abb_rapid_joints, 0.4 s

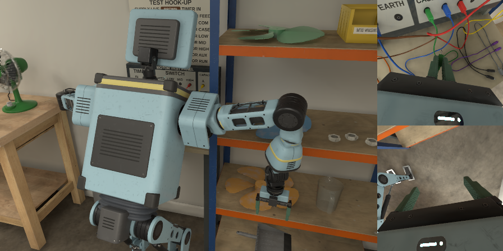R joints 50 115 -97 125 -126 19 -146, 103 -545 713, 0 -1 -100, 0 -100 1, 110. L joints 93 69 -66 134 59 -61 38, 488 221 931, 57 -34 -74, -50 -86 1, 11. Torso joints 381. Base. Camera -915 -597 1611, 83 34 -44, 37 -93 -3
T_ROB_R: MoveAbsJ [50.0,115.3,-96.9,124.9,-125.8,18.7,-146.2], vmax, fine, tool0;
T_ROB_R: g_MoveTo 110.0;
T_ROB_L: MoveAbsJ [92.9,68.8,-66.4,134.3,58.7,-60.9,38.5], vmax, fine, tool0;
T_ROB_L: g_MoveTo 10.7;
Set_torso [380.9];
Set_base [0.0,0.0,0.0];

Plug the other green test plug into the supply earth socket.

T_ROB_R: MoveAbsJ [50.0,115.4,-96.8,125.0,-125.8,18.7,-146.2], vmax, fine, tool0;
T_ROB_L: MoveAbsJ [94.9,58.7,-66.2,128.6,43.8,-83.4,67.7], vmax, fine, tool0;
T_ROB_L: g_MoveTo 0.0;
Set_base [0.1,0.0,0.0];
